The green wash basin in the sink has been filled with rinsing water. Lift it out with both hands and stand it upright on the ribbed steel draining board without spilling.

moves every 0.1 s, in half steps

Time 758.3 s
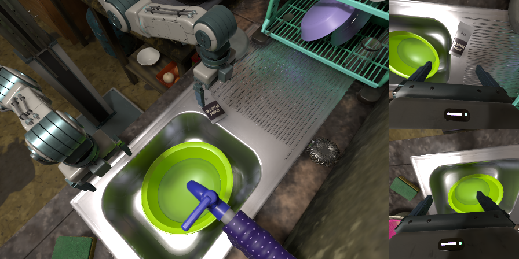C564 R438636292500600500567500574110e370614343 L506637350500600500567500574110e442608408

R497498500500500500485 L499496501500500500485
R500498497500500497500 L496498498499500499500
R503498492500500494470 L496498496496498498470
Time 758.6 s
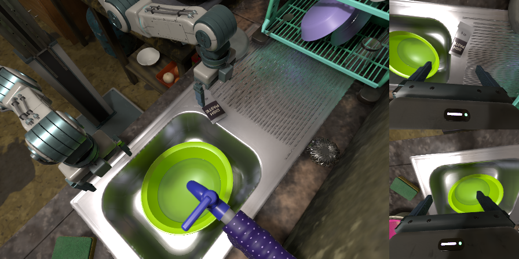C564 R438636292500600500567500575110e370614343 L507636350500600500567500574110e442608408

R512500481501498489500 L494498484492494497500
R522500467502496482474 L491498475486490496464
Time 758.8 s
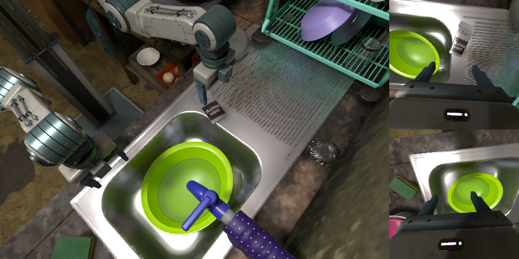C564 R439636291502600500567498575080e370614342 L506637349501600498566501575080e441609408

R532502452504494472500 L487498461480484496500
R542500436508492464486 L483496451476478494485
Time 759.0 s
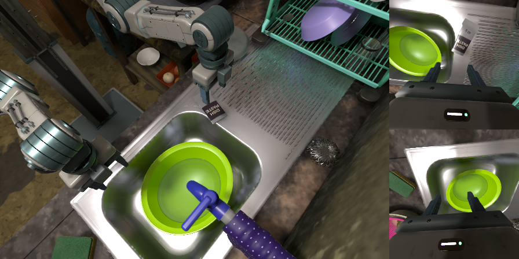C564 R441636288508600501565494576065e369613339 L506637347502600494563504577066e440609408

R547496423511490461500 L478492442472474496500
R549490416514488458485 L474488438469472495485
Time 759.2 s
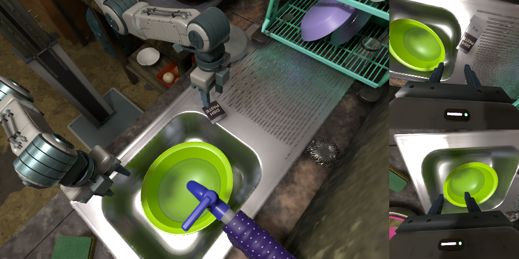C564 R445637282518598504562486577051e367612333 L505636342504599487558508581051e438610407

R549486414518488457500 L471486437468470497500
R546482413521486457500 L468484437468470497500
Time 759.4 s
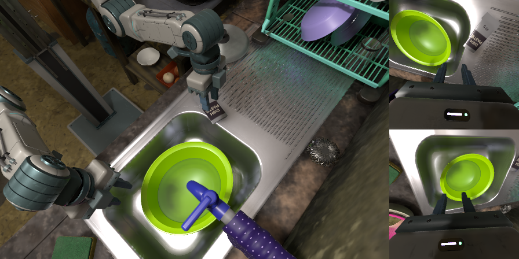C564 R449636275528596509557476578036e366610326 L502636337506598479552514584036e436612407

R543480419521488460500 L469482442472472498500
R535478426520488466500 L470484449473474500500
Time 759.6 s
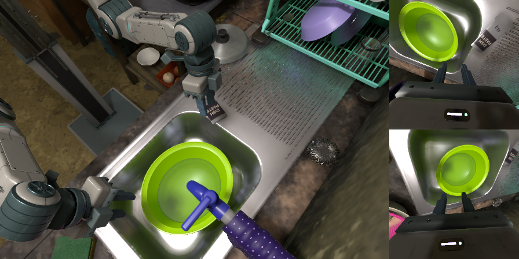C564 R452635269538591516551465579036e365605318 L500635332509596472545521587036e433613406

R527478441516490473500 L474484459479478500500
R519480456512492481500 L480486472484484501500
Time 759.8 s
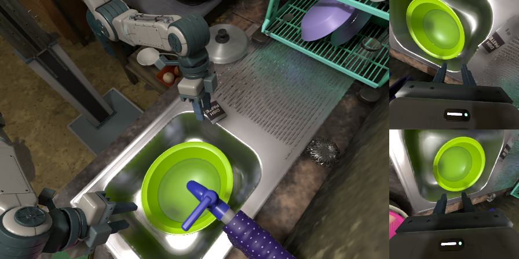C564 R455634263544587522546457578036e365601312 L498634328511594467539527588036e431614405

R511484474508496488500 L488490484490490501500
L493494493
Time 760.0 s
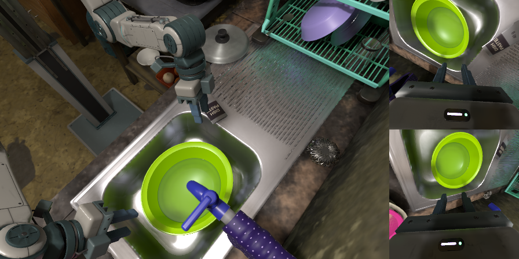C564 R457633260547584525543453578036e365597309 L497633326512593464536530588036e429615405

R500494497502500496500
hold
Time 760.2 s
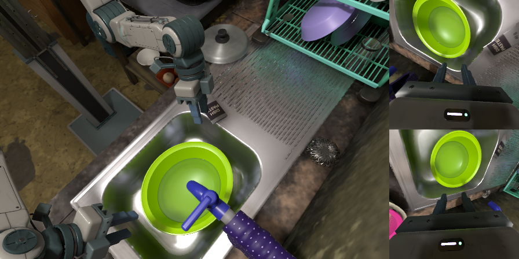C564 R457632260548584526542452577036e365596308 L497633326512592463536531588036e429615405

hold
hold
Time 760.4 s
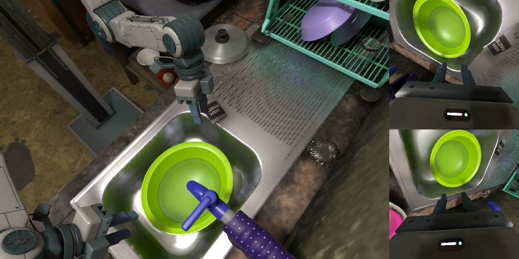C564 R457632260549583526542452577036e365597308 L497633326512592463535531588036e429615405

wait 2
R498496504 L498496504
R497494505 L497494505
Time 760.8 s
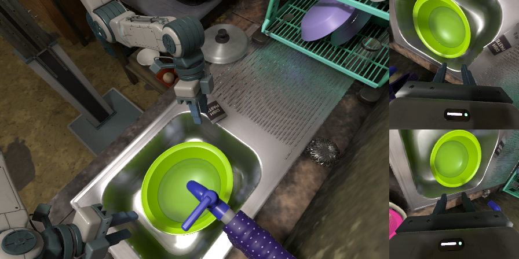C564 R457632260549583526542452577036e364597308 L497633326512592463536531588036e429615405

hold
hold
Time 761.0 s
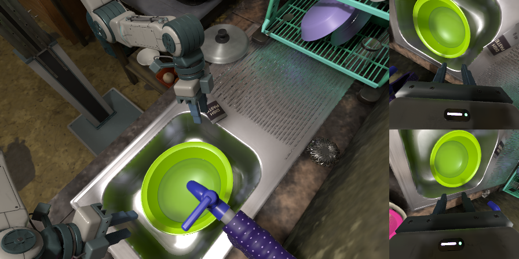C564 R457632260549583526542452577036e364597309 L497633326512592463535531588036e429615405

hold
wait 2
R500504503e504498496 L499504501e506502497
